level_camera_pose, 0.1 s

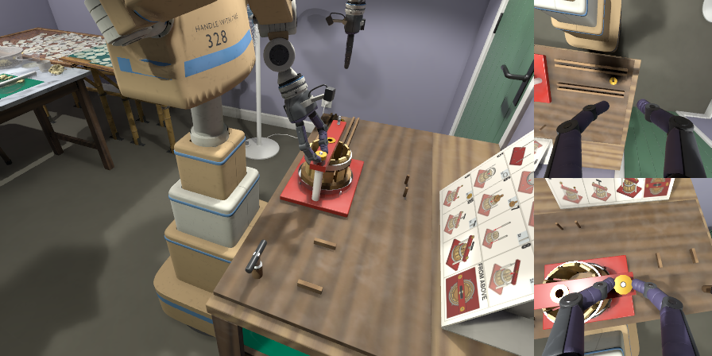R 125 406 627, 42 87 -27, -54 0 -84, 21, tips 0 -19 146, 0 19 146. L 273 344 1103, -1 100 0, 22 0 98, 40, tips 0 29 146, 0 -28 147. Base. Camera 1394, 0 61 79, 100 0 0
R531602407542587473446500416021t500500500i500500500 L568586526499600500522500598040t500500500i500500500 B500500500

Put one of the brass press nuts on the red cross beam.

R531602407542587473446499416026t500496500i500504500
